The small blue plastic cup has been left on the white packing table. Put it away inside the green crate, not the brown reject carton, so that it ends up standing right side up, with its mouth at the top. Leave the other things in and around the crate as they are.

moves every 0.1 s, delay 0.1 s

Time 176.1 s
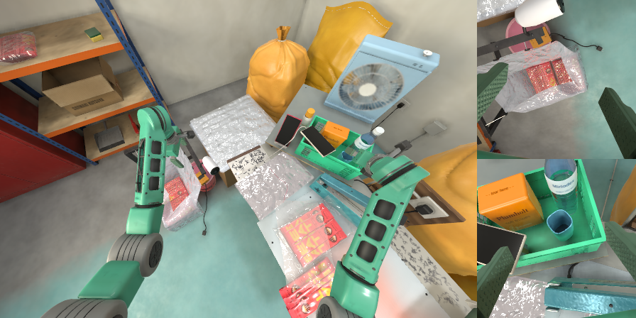C563 R617635314537573557584500445104e557621197 L434660330504600504501504400104e430620236

hold
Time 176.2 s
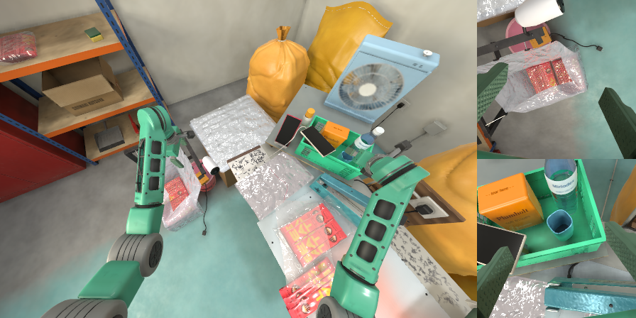C563 R617635314537573557584500445104e557621197 L434660330504600504501504400104e430620236

done
